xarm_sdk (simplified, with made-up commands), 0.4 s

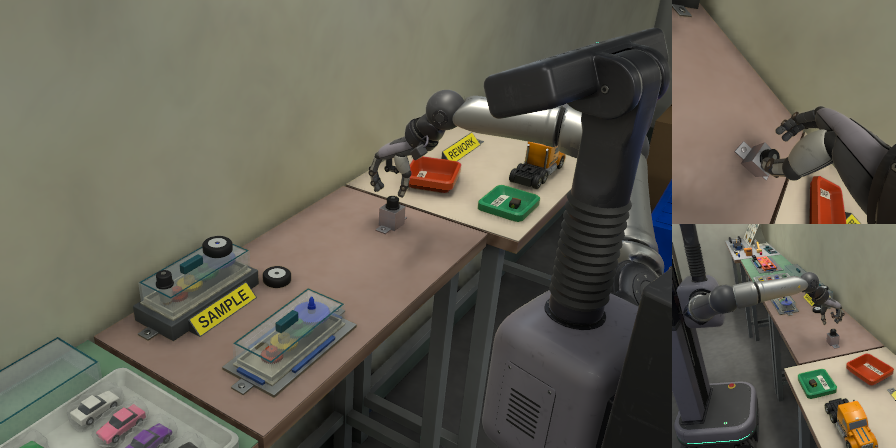R 588 -239 91, -1 1 -100, 97 23 0, 37, tips 13 15 104, 20 64 106, 5 64 105, -8 34 55. Base. Camera -283 669 712, 65 -58 -49, -66 -75 1
arm.set_servo_cartesian([588.3, -238.6, 90.6, -179.7, -0.5, 103.1])
arm.set_gripper_position(387)
arm.move_thumb(12.8, 14.6, 104.4)
arm.move_index(20.3, 63.8, 105.5)
arm.move_middle(5.3, 64.0, 105.1)
arm.move_ring(-8.1, 33.9, 55.0)
base.move(0.0, 0.0, 0.0)

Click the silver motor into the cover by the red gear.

arm.set_servo_cartesian([596.7, -256.3, 79.7, -179.9, -0.2, 103.1])
arm.set_gripper_position(390)
arm.move_thumb(12.9, 14.6, 105.1)
arm.move_index(20.3, 63.9, 105.5)
arm.move_middle(5.2, 64.6, 105.8)
arm.move_ring(-8.1, 33.9, 54.7)
